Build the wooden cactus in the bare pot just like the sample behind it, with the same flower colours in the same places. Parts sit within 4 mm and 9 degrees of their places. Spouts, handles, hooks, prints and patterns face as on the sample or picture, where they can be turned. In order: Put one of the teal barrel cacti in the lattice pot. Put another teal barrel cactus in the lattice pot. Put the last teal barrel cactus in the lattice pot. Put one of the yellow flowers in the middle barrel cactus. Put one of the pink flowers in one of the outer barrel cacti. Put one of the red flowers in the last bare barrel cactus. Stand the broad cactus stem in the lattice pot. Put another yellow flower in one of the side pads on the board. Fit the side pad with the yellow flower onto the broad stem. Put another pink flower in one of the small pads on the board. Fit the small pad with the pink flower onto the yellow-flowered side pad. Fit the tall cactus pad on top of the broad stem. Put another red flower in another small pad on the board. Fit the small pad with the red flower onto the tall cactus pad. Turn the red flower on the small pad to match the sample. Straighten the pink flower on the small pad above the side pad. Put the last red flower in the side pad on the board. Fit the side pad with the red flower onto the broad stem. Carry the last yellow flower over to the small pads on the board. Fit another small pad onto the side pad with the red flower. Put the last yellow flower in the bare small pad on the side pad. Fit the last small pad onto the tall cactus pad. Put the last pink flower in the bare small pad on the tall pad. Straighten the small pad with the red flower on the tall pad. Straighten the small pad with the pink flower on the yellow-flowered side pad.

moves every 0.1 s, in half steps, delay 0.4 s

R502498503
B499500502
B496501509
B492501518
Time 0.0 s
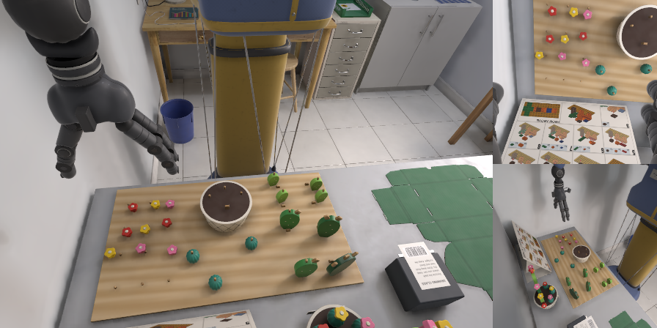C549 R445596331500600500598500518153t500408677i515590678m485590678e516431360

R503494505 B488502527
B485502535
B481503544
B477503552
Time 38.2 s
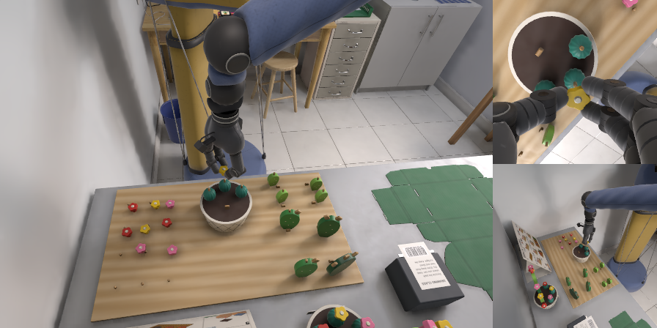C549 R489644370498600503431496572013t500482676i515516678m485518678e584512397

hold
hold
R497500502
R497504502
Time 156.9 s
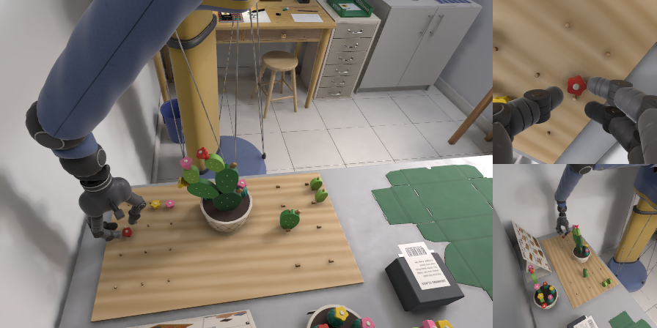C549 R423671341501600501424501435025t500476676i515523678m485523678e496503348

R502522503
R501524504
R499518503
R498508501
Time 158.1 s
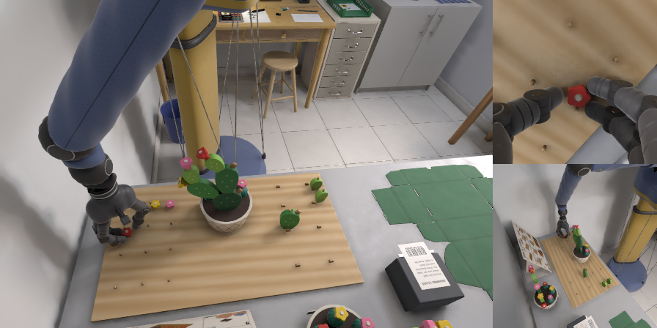C549 R424677341501600500424501435025t500476676i515523678m485523678e493506347

Rt500503499i500497499m500497499
Rt500511495i500492496m500492496
Rt500520492i500487494m500488494
Rt500521491i500486494m500486494
hold
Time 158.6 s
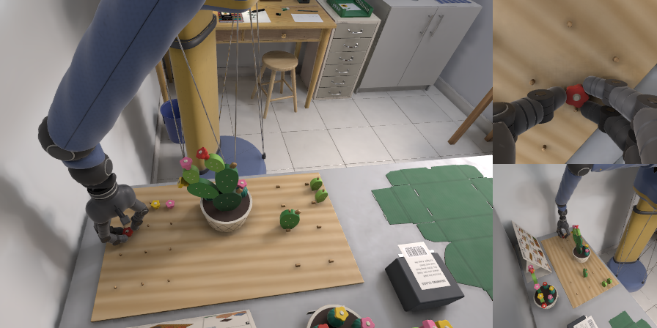C549 R424677341501600500424501435016t500479677i515518679m485517679e493506347

Ri500485494
hold
hold
R507474495
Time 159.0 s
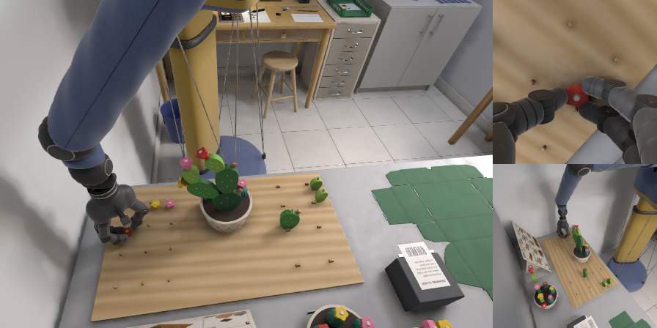C549 R424677341501600500424501435013t500481675i515516677m485516677e493506347

R519452482499498498500
R545450459501496497500
R565462443499496496500
R578472434499496496500e529478507
R582476436498496494500
R587476442498496494500
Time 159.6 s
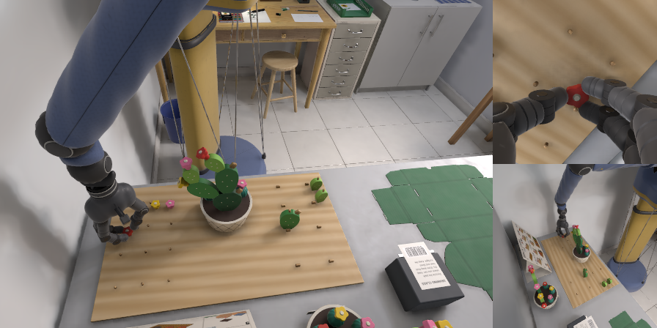C549 R426673339501600500425501434013t500481675i515516677m485516677e497503348

R592476451498496494500
R599476460498496494500
R602476471498496494500e538478513
R603474484497496495500e539476514
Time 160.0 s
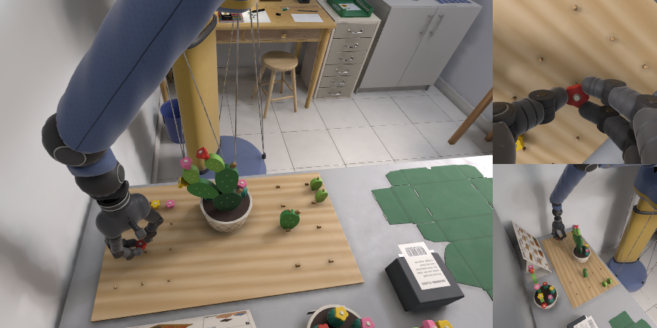C549 R441666325504600500427503432013t500481675i515516677m485516677e507497350

R603474494497496495500e544472518
R603474504498496494500e545476520
R604474513498496494500e550476523
R605474522498496494500e553474527
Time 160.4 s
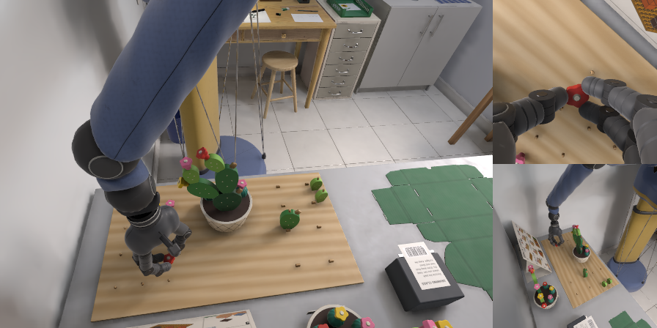C549 R462662316508600499429505430013t500481675i515516677m485516677e517492354

R602474531499496496500e551472528
R597474542499496496500e549474529
R593474550498496494500e549470532
R587478562498496494500e547474533
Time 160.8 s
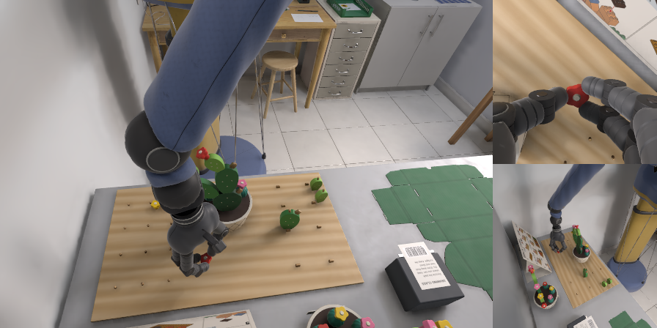C549 R485657316512599498431507428013t500481675i515516677m485516677e530484359

R582478569498496494500e548474535
R574480578498496494500e546478534
R571484585498496494500e543478534
R564490585499496496500e539486531
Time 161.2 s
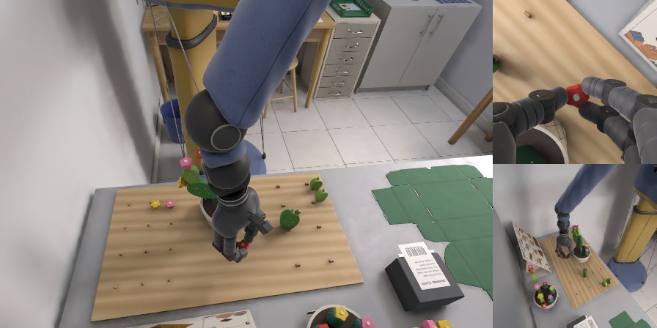C549 R506652324515599497434508426013t500481675i515516677m485516677e542476367

R556498578499496496500e537492528
R540514555
R525524529501498497500
R508518512
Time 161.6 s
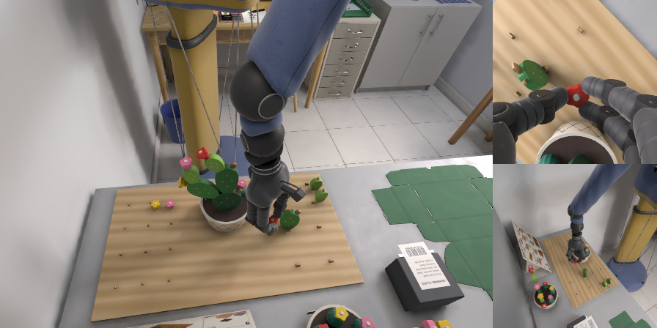C549 R523648339519598496436509424013t500481675i515516677m485516677e553469376

R501504504
hold
hold
R499496503
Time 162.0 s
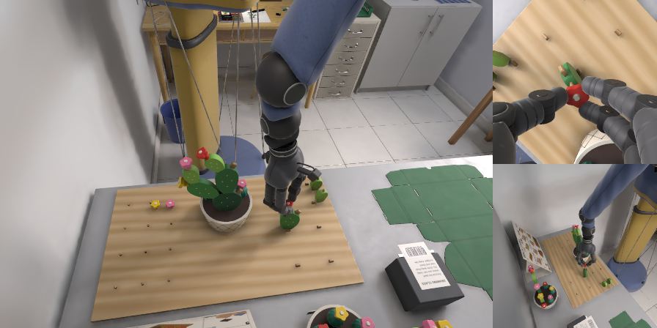C549 R532650351521598495438510423013t500481675i515516677m485516677e559470380

hold
R499500503
R499502506503500501500
R501502504
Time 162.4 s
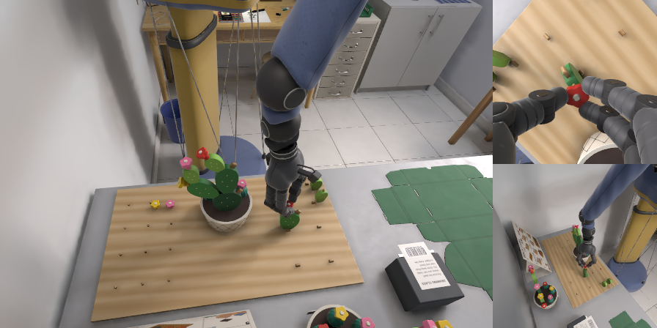C549 R533652351522598496438510422013t500481675i515516677m485516677e559470380

R499504503500500500500
R501508502
R502512503
R504512502
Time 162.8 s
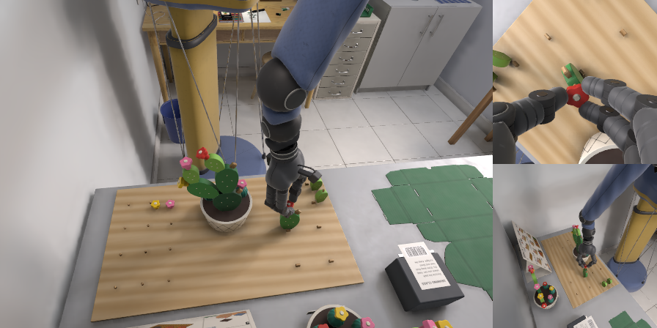C549 R533652352521598496438511422013t500481675i515516677m485516677e559471380

R504514502
hold
hold
hold
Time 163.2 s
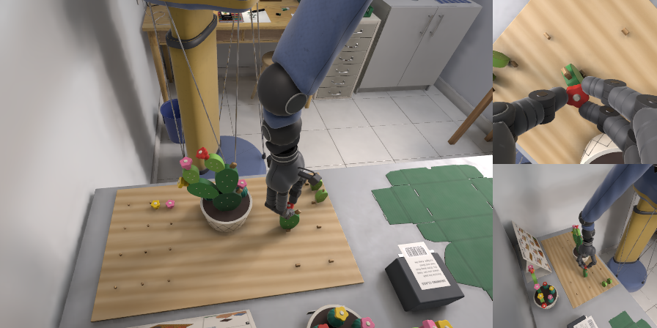C549 R533654352521598497438511422013t500481675i515516677m485516677e560473380

hold
Rt500509497i500492498m500493498
R499500503t500500501i500499500m500499500
R499498503t500498500i500501500m500501500e493504493
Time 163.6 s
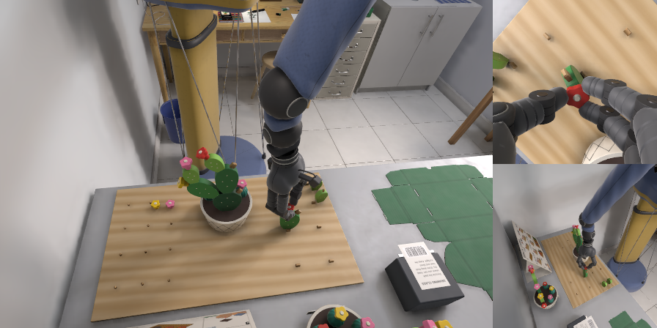C549 R534656352521598497438511422013t500481675i515517677m485516677e560474379

Rt500498500i500503500m500503500
R497496502t500497499i500504500m500504500
R498494504499498503500t500494500i500508500m500509500
R502502503500488510500t500493500i500508500
R507512503499478520500t500496501i500505500
R508518502498472526500
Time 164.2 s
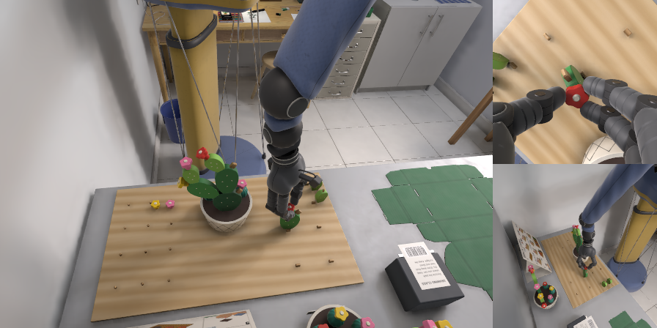C549 R534656352521598497438511422017t500479676i515518678m485518678e560474379

R510518500499472527500e591556571
R507516503501472526500e602580587
R508516502501470526500e610602606
R508518504504470527500e596616606
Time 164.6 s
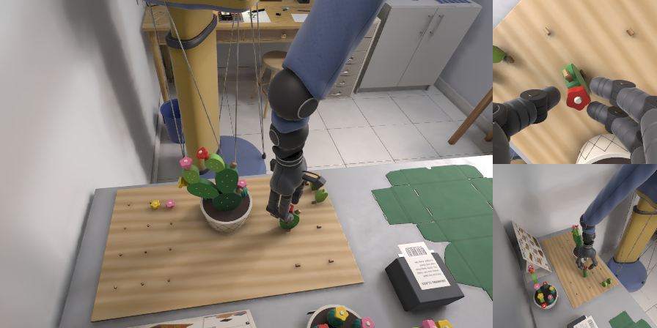C549 R534657352515599498444507417032t500472676i515526678m485526678e566476384

R508518504505472525500t500499500e573600591
R507518503507472524500
R506516501507472524500
R504520502508472526500
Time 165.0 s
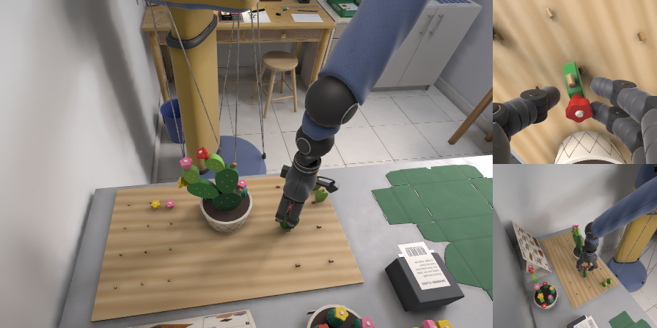C549 R535661351496600499462498407032t500472676i515527678m485526678e587490403

R506516501509476523500
R504508499505484514500
hold
R497498502500500500500
